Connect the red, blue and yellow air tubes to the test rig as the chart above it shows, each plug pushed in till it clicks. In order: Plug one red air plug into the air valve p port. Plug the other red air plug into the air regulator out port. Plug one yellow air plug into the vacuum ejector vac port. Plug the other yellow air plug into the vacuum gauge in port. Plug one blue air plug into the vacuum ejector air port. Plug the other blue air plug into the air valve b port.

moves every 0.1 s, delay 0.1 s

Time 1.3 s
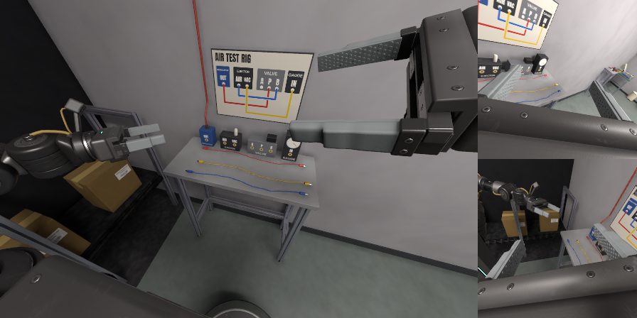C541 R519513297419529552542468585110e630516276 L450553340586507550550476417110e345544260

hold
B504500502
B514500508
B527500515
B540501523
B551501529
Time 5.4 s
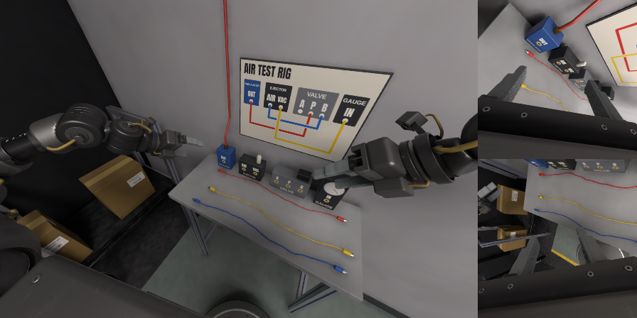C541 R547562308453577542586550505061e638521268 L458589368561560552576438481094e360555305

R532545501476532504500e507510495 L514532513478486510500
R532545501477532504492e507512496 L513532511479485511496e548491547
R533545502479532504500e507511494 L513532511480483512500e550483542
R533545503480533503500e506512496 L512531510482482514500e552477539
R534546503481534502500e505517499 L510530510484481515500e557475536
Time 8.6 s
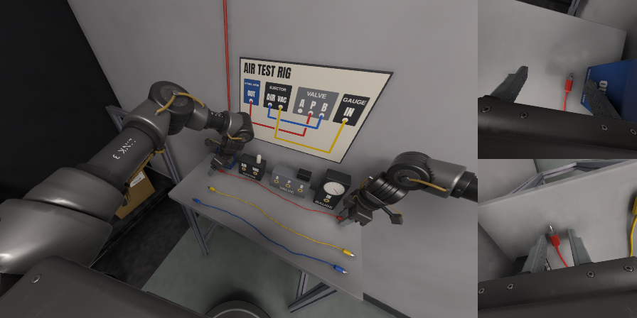C541 R598643327487599507451499413035e639554275 L472633387459589522548500588090e456540345

R497500494499500498500
R495500490497500494500
R491500487493499488500e480488525
R489500485489499480500e459474544 Le500499500
R489498485485500474500e437466558
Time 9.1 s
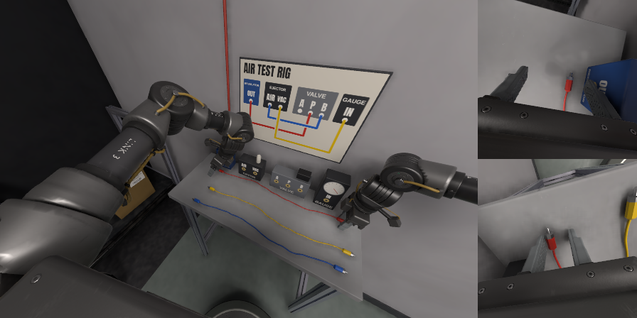C541 R597644324492600504451500413035e636553279 L472633387459589522548500588090e456540346

R490497486484500471500e421466560
R492496490486500474500e421475550
R494497493490500481500e436484534
R497498496494500489500e459493519
R499499497497500495500e482498508
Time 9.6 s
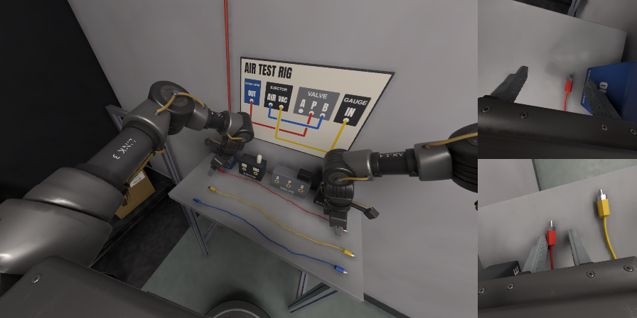C541 R593643317534592481452500412035e605540302 L472633386460589522548500588090e457540345

hold
hold
L500500500
R500500500 L500500500500500500492
R501500500500502500500 L502502500
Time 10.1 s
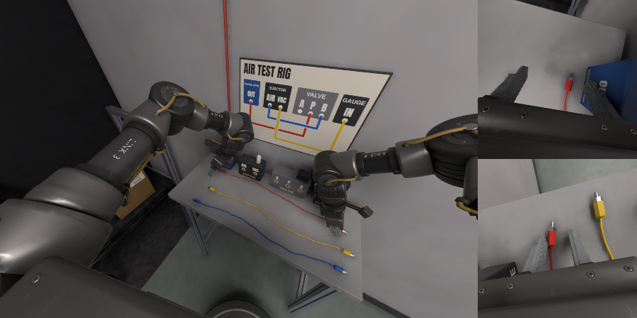C541 R592643317538590479452500412035e600540304 L472633387459589522548500588090e456540345

R501500500500505500500 L503506500500500500484
R502500501500509501500 L506512500
R503500501501512501500 L507517500500499500500
R503501501501511500500 L507520500
R502502501500507500500 L504521499500499500500
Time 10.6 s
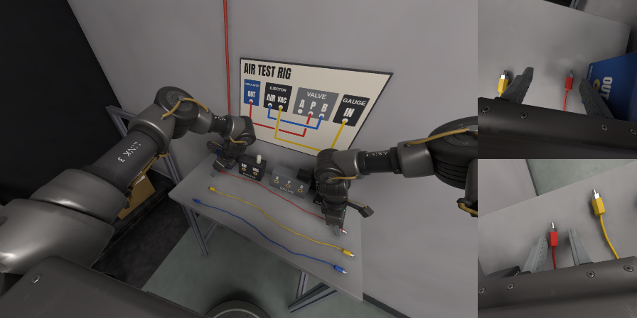C541 R593643317535590475443500418035e601541304 L474637387459589522547500588074e459543345

R500502500500504500500 L501517499
L500511500e503506500
R500501499 L500505500e503502499
Le503498499
hold
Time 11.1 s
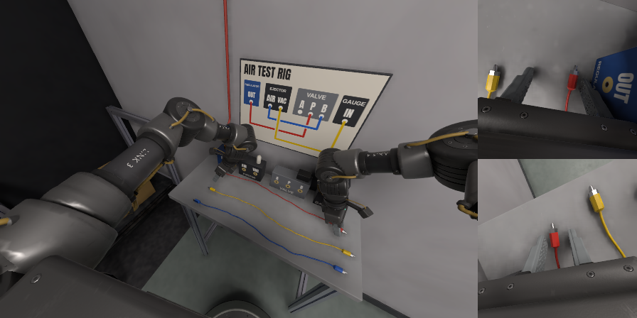C541 R593645318533590473437500422035e602542304 L475644387459589522547500588074e462549345

R501501500500500500466 L500502500500500500460
L500502500500500500460
L500502500500500500460
L500502501500500500460
L500502501500500500460
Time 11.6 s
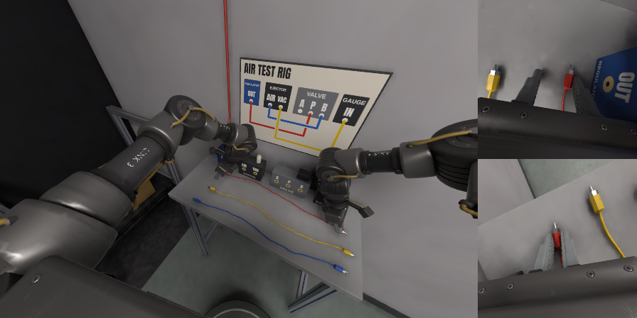C541 R593644318533591473437500422013e602541304 L475643387459589522547500588042e463548345

R500501501 L500502501500500500473
hold
hold
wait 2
R498498503500498500500 L500501501
R495493505500496500500 L500500501500503500500
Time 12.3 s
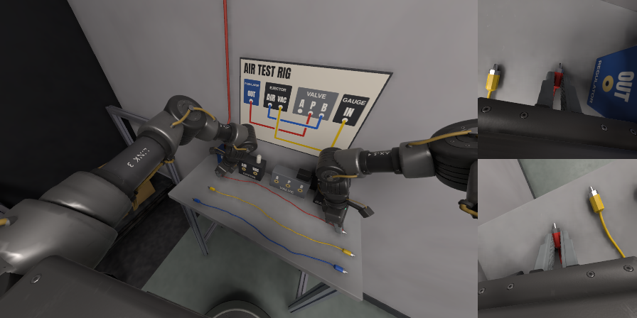C541 R593644318533590473437500423012e602541304 L475643387459588522547500588011e463548345

R488485509500490500500e486486504 L500497501500509500500
R481480513500483500500e478480506 L499494501500516499500
R473481518500473500500e469479508 L499491500500524499500
R467485520500467500500 L499490500500530500500
R464490521500463500500 L500490500500533500500e463487504
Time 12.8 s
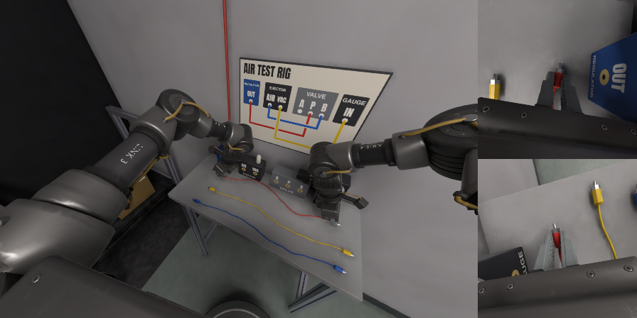C541 R586638322538590481456500410012e594535305 L475642387464589529563500578011e457543345

R463493522501462500500 L500490501500534500500e454493504
R463496522501462500500 L500490502500535499500e450500504
R462497522500462500500 L500491502501535500500e449502501
R463497522500462500500 L500491502501535500500e450499498
R464498523501462500500 L500491503501535500500
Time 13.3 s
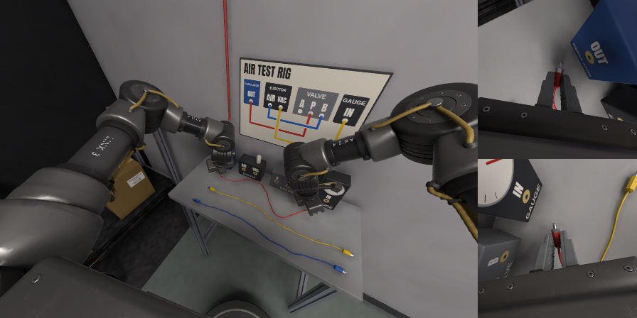C541 R569634333542590508518500402012e578530308 L475637387486588544595500530011e437540347

R465498525501462500500e488499501 L500491505500535500500
R467498526501463500500e497504501 L500493506500534500500
R472500527500464500500e508510501 L501497507500533500500e459508493
R479501528500468500500e514512501 L502500507500530499500e464512493
R487503523500476501500 L502502506500523499500e476511495
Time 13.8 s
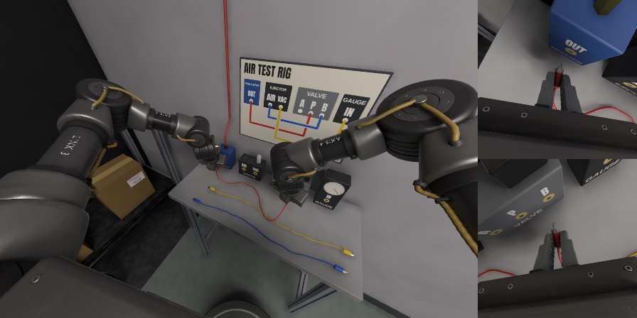C541 R553633344532590529568500427012e573529309 L475634389510588546598500479011e417539344

R494502517501484501500 L501502503500515500500
R498501508501492501500 L501501501500507500500
L500500500500503500500
hold
hold
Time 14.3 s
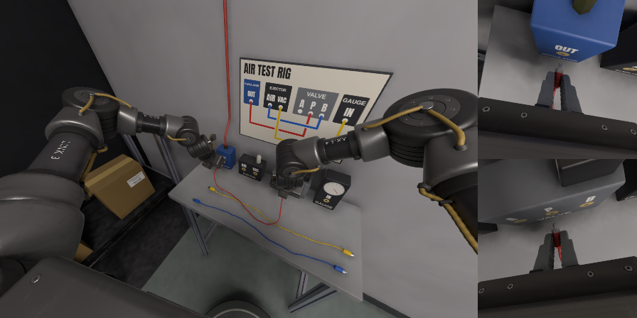C541 R548634352520590538587501451012e577532309 L476634391523588541588500452011e410542343

hold
hold
R502501503499499500500 L502499501501499500500
R504501506498498500500 L504499503
R505501507 L504499505
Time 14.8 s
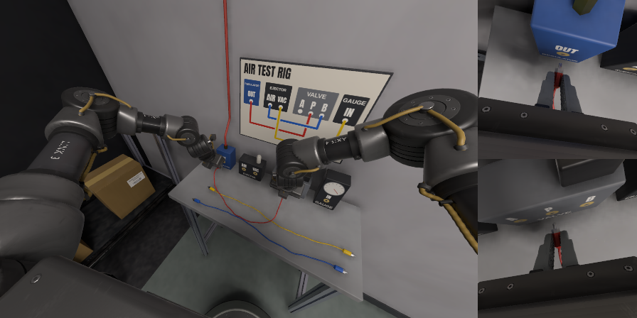C541 R548634353520590538588501452012e578532309 L476634392523588542588500452011e410542343

R504500507 L504500507
R504500507 L503500507
R504500507 L504500507
R504500507 L504499507
R505501510e507507500 L506500509
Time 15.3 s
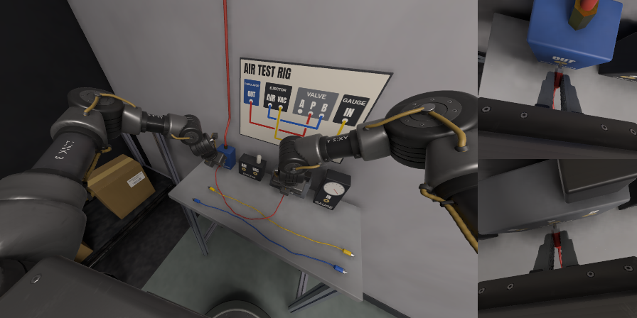C541 R550634356520591537588500453012e579533309 L478634395523588542588500452011e413542344

R506500512e508508500 L507500511
R507501514e508509500 L508500513
R507501513501500500500
R505501509
R502501504 L502500503
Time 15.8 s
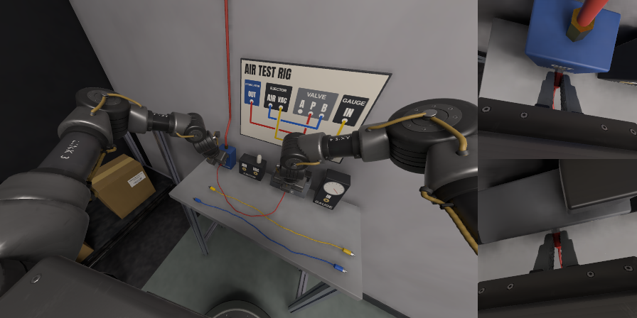C541 R552634359519592535588499453012e582536310 L479634398522589541588500452011e416543346

R499501500 L500500498
R499501499 L499500498
L500500498
R500500499
hold
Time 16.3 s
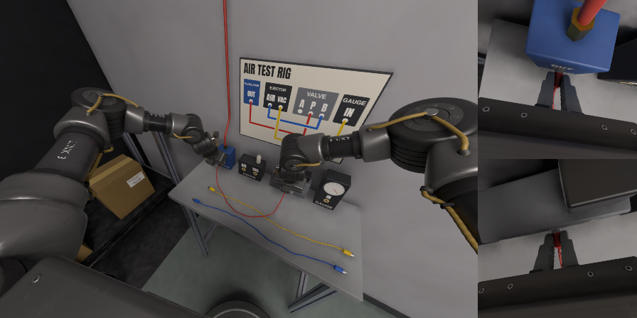C541 R551634357520591536588500453012e581536309 L478634396523588542588500452011e414542344

hold
R500500500500500500518 L500500499500500500518
hold
R500499500 L500499499
R500497500500500500514 L500497500500500500504
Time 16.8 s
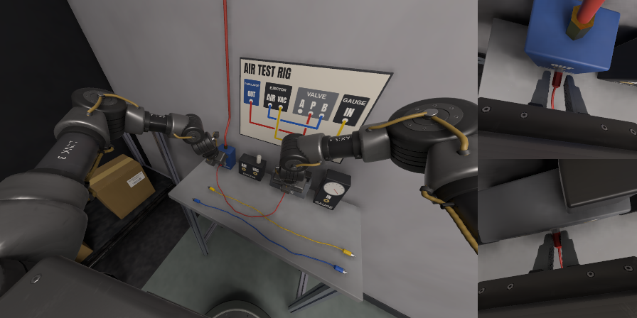C541 R551634358520591536588500453020e581536309 L479634396523588543588500453029e414543344

R499493497 L499495499
R498489492 L498493496500499500500
R501485481500504500500 L496489492500496500500
R506483471500509500500 L495485488499491500500
R516488462500518500500 L493485484499483500500
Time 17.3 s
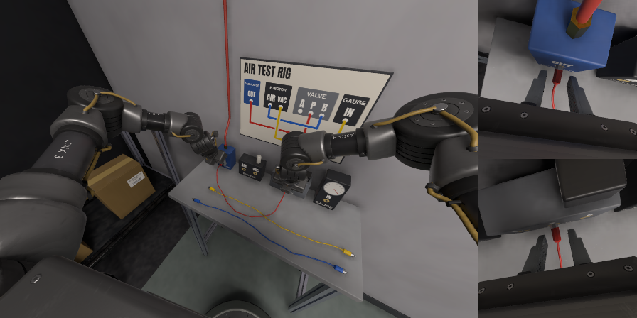C541 R551631356520591536588500452034e582533308 L478632395522588543588500453033e413541343

R525495458500526500500e504487496 L493489479499475500500
R531501456500533500500e499488497 L493496475499469500500
R534504457499537500500e498485497 L493500474499465500500e531492505
R533506457499538500500e500490497 L493505474499464500500e538495507
R534507456499538500500e508496497 L494507475499464500500
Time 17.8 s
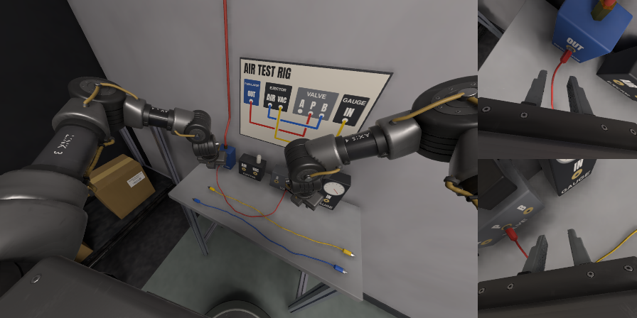C541 R562628335533591525559501419034e584526306 L474627385504588547600499494033e419536344

R534508456499538500500e515503497 L494509475499464500500e545498505
R534510456499538500500e516500496 L494511475498463501500e549490501
R533511457499538500500e519502495 L494513476498463501500e547491499
R532512458499538499500 L494514476499464500500e541497499
R530512461499536500500 L494513478499466500500e534500498
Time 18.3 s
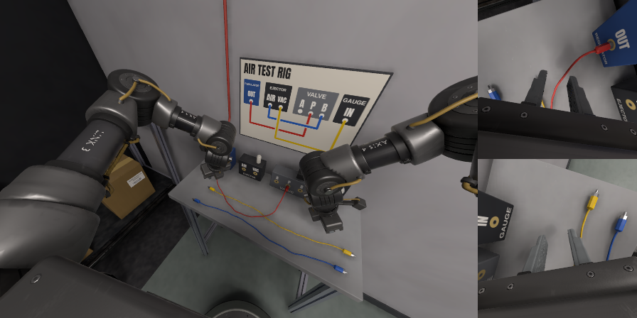C541 R578632314541591500499500400034e590525304 L471632373477589539585499552033e439533346

R527512464500532500500 L495513480499469500500
R521509472500524500500 L496510486499476500500
R514505482500516499500 L498506490499485500500
R506502491499508500500 L498503495499493500500
hold
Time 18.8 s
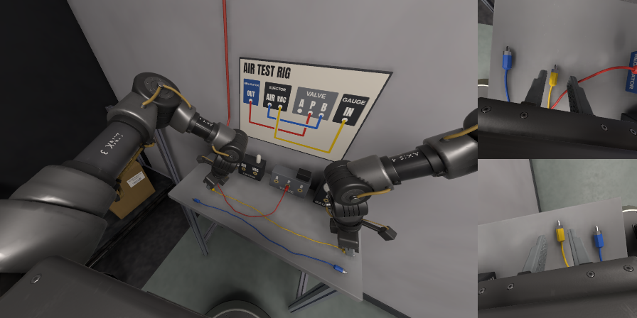C541 R590637299537591481454500411034e604530300 L469637365463590524554499584033e449536346

hold
hold
hold
hold
R499503500500500499492 L500503500500500500492
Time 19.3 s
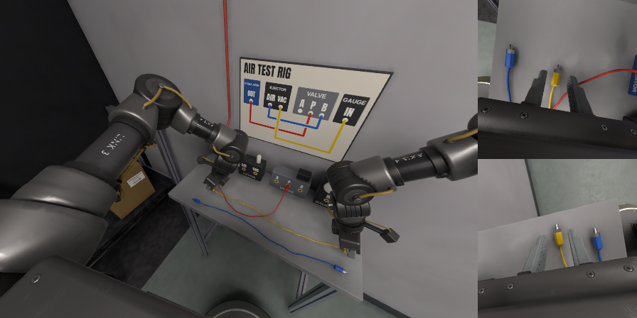C541 R591637298536591480452499413034e606530300 L469637364463590523552500585033e450536346

R499506500500500499491 L500506500
R500512500 L500512500
R501515501 L500515500
R500514500 L500514500
R500510500 L500509500500501500500
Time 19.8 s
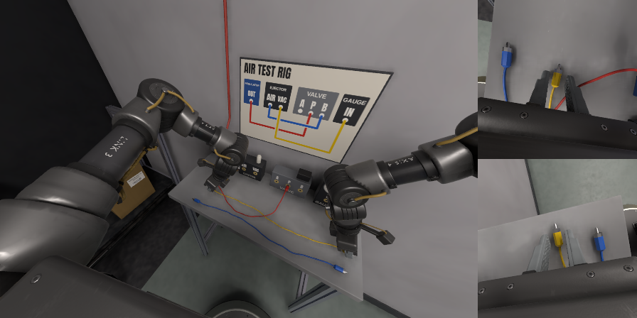C541 R591641298537591479452500413025e605534301 L469641364463590523552500585025e450539346

L499505500
hold
hold
R500500500500499500475 L499502500500500500475
hold
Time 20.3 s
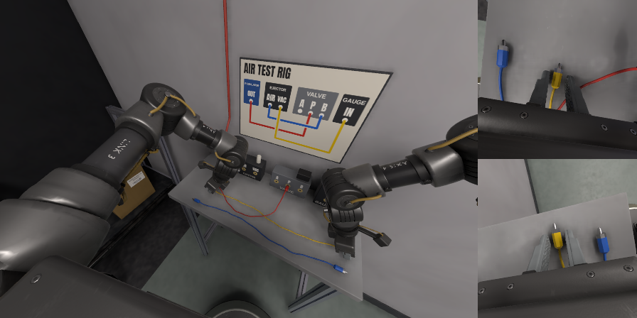C541 R590644298537591480452500412025e605536302 L469644364463590523553500585025e451541347

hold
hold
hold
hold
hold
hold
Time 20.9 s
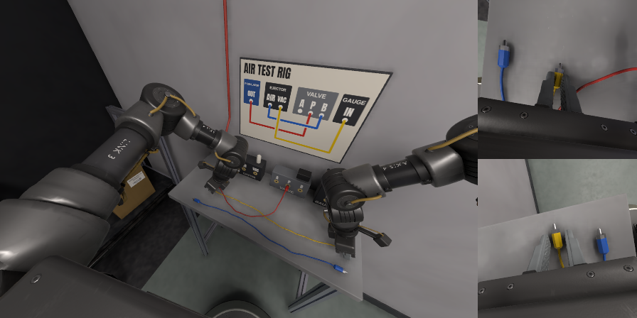C541 R591644298537591480452500412018e605536302 L469644364463590523553500585011e451541347

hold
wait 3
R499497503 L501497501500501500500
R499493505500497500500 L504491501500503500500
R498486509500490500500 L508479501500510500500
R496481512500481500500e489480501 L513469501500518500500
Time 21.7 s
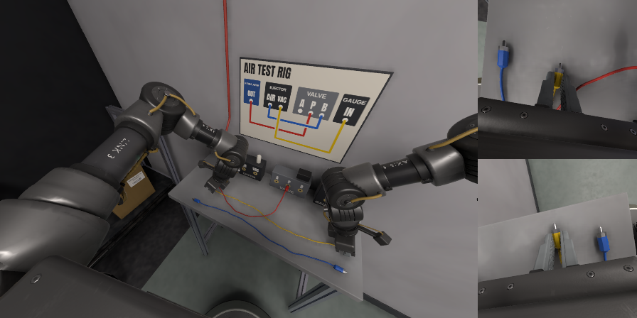C541 R590643299537591480453500412012e604535301 L469643364463590524554500584011e451540346

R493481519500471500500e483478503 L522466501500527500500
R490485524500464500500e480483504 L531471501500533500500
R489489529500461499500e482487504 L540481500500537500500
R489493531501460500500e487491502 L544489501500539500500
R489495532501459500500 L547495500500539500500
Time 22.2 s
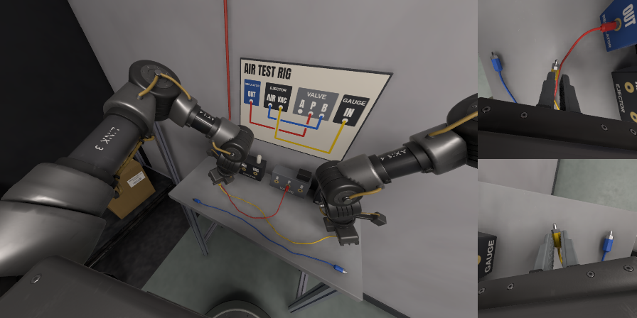C541 R587635309542591499499500400012e597527303 L481629365477590537585500552002e452528344

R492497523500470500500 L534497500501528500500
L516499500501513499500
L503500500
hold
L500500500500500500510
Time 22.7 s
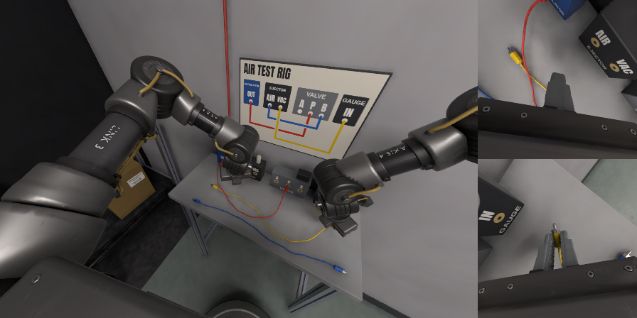C541 R584634318539591516538500408012e596525303 L495628365493590544599500516000e454527343

R503500496500503500500 L500500499500498500509
R506501492500507500500 L501501498500495500516
R512502485500513499500 L501503495500489500500
R518502478500519498500 L502505493500484500516
R523503473500524498500 L503506492500481500500
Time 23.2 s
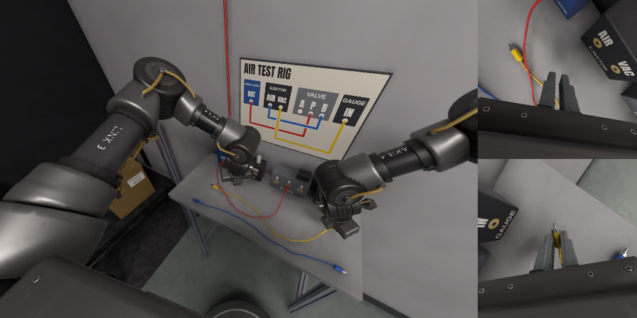C541 R585634316540591514533500406012e597526302 L495628364491590544598500520008e456528343

R526503472500527499500 L503506491500479500508
R528503472499528499500 L503507490500479500500e529501492
R530503473499527498500 L503506491500479501508e528498491
R531503475499527498500 L503506491500479501500e523503493
R532503477500526498500 L502506491500478500500e518507495
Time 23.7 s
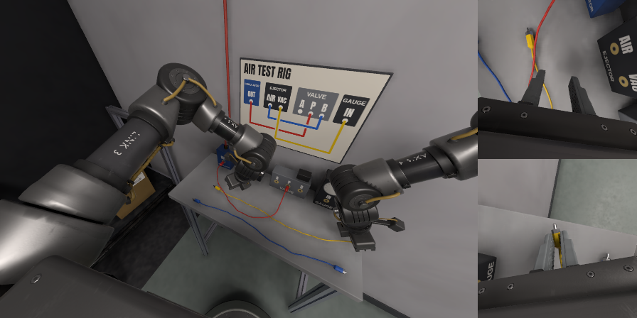C541 R599636302544589493487499401012e606528299 L496632360476590538584500554040e468530340

R532502478500523498500 L502507491500478500500e520504493
R533502479500518499500 L502506491500479500500e519503493
R531502480500511499500 L503506491499480500500e515506495
R528502482500505500500 L503505491500482500500e513504495
R521501486 L501505494500486500500e511502495
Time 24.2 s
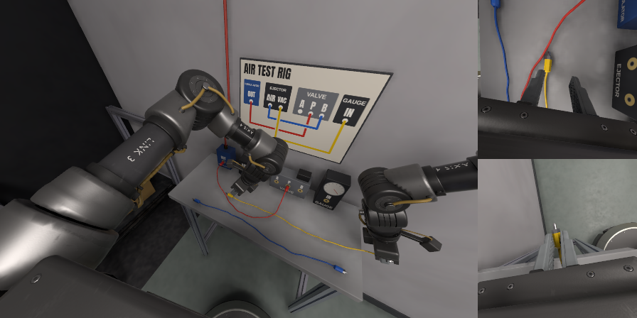C541 R614637291541588478454500411012e620530290 L497635355464590526560500580040e477533338

R513501491 L500503497500491500500e508499496
R506500495500500499500
hold
hold
L500500499
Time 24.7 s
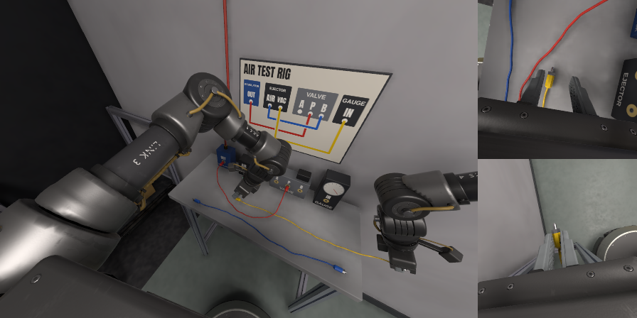C541 R621638287541588478453500412012e626530286 L498636354461590521547500588040e480533336

hold
L500501498500500500492
L500503496500501500500
L500509493500502500485
L500516493500503500500
